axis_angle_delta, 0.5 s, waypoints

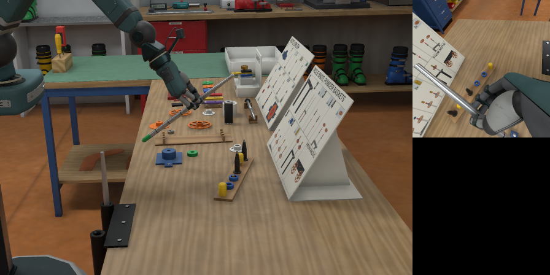R 655 -143 213, 62 44 -65, 5 -85 -53, 8, tips 15 37 124, 25 59 125, 7 60 125. Base. Camera 644 -1673 631, 2 94 -33, 100 -3 -2

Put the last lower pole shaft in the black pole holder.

position: -7.3 -17.4 5.1; rotation: -0.38 -0.70 -0.60 26.9; gripper: 0.0; thumb: 0.4 2.1 -0.8; index: -0.3 -1.2 -0.5; middle: -0.1 -1.2 -0.6
base: 0.0 0.0 0.0
